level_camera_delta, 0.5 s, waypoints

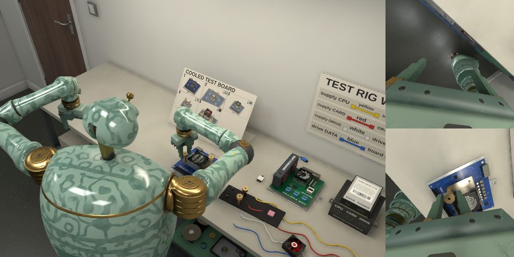R -49 1050 1079, 0 100 0, 79 0 61, 32. L -495 918 1104, 0 100 0, 96 0 -27, 110. Base. Camera 1981, -1 64 77, 100 2 0

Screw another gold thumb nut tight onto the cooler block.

R500500500500443500483 L500500500 B500500500
